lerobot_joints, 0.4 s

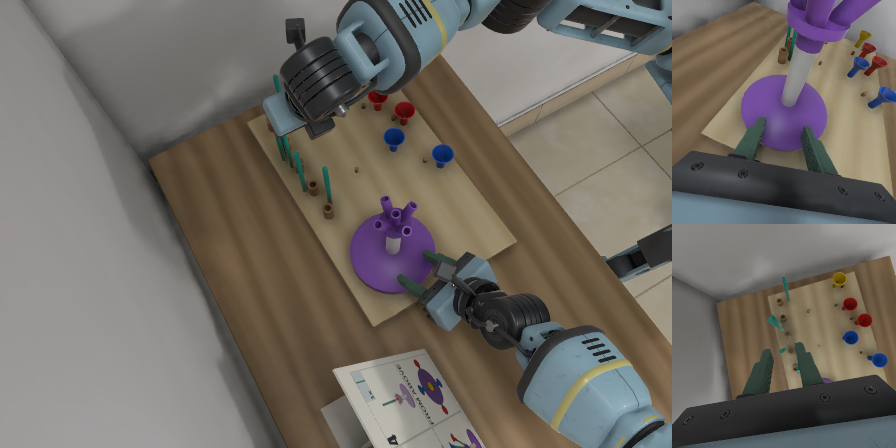R joints 140 27 -105 50 -97 101 -82, 669 -377 239, 9 -41 -91, -99 -17 -3, 32. L joints 127 6 -117 87 67 -17 39, 560 -156 49, 33 -71 -62, -91 -41 0, 50. Torso joints 379. Base. Camera 738 106 973, -8 -38 -92, -94 33 -6
{"right_j1.pos": 140.4, "right_j2.pos": 27.3, "right_j3.pos": -105.3, "right_j4.pos": 50.4, "right_j5.pos": -97.0, "right_j6.pos": 101.1, "right_j7.pos": -81.8, "right_grip.pos": 29, "left_j1.pos": 126.9, "left_j2.pos": 5.7, "left_j3.pos": -116.6, "left_j4.pos": 86.7, "left_j5.pos": 67.2, "left_j6.pos": -16.5, "left_j7.pos": 39.0, "left_grip.pos": 45, "t1.pos": 378.9, "forward.pos": 0.0, "left.pos": 0.0, "turn_left.pos": 0.0}

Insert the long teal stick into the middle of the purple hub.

{"right_j1.pos": 139.1, "right_j2.pos": 29.1, "right_j3.pos": -107.7, "right_j4.pos": 51.0, "right_j5.pos": -101.5, "right_j6.pos": 95.3, "right_j7.pos": -92.1, "right_grip.pos": 29, "left_j1.pos": 126.6, "left_j2.pos": 4.4, "left_j3.pos": -118.2, "left_j4.pos": 85.3, "left_j5.pos": 69.4, "left_j6.pos": -16.3, "left_j7.pos": 37.5, "left_grip.pos": 45, "t1.pos": 378.4, "forward.pos": 0.1, "left.pos": -0.1, "turn_left.pos": 0.0}
